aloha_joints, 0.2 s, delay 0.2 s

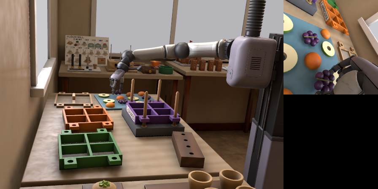R joints 81 34 89 47 -60 -57 -57, 645 -171 39, 0 0 -100, 53 85 0, 27, tips 13 13 105, 13 67 105, 5 37 56, -8 34 51. Torso joints 791. Base. Camera 475 1317 420, 3 -97 -25, -100 -4 7
[1.419, 0.596, 1.548, 0.813, -1.053, -0.988, -1.002, 0.34, 0.013, 0.013, 0.105, 0.013, 0.067, 0.105, 0.005, 0.037, 0.056, -0.008, 0.034, 0.051, 0.791, 0.000, 0.000, 0.000]

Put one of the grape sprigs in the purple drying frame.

[1.630, 0.660, 1.336, 1.298, -1.376, -0.755, -0.165, 0.15, 0.013, 0.017, 0.104, 0.013, 0.062, 0.105, 0.005, 0.037, 0.056, -0.008, 0.035, 0.050, 0.792, 0.000, 0.000, 0.000]
